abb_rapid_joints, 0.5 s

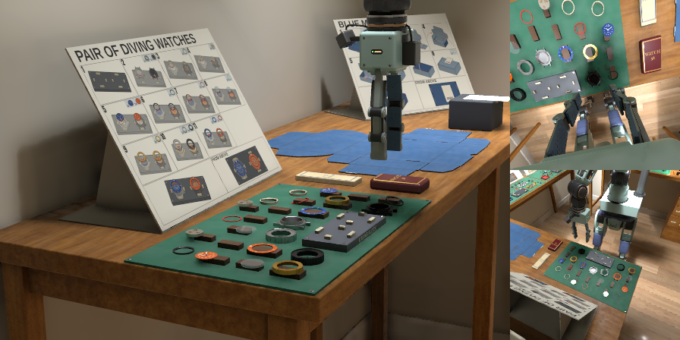R joints -8 24 -26 118 15 42 -24, 430 -105 121, -1 0 -100, -7 -100 0, 66. Torso joints 436. Base. Camera 89 1231 399, 39 -89 -23, -92 -39 -2
MoveAbsJ [-7.7,24.0,-26.2,118.1,15.5,41.9,-24.1], vmax, fine, tool0;
g_MoveTo 65.6;
Set_torso [435.7];
Set_base [0.0,0.0,0.0];

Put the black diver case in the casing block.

MoveAbsJ [-5.8,28.4,-24.0,119.4,18.5,36.4,-25.3], vmax, fine, tool0;
g_MoveTo 46.8;
Set_base [-0.1,0.0,0.0];
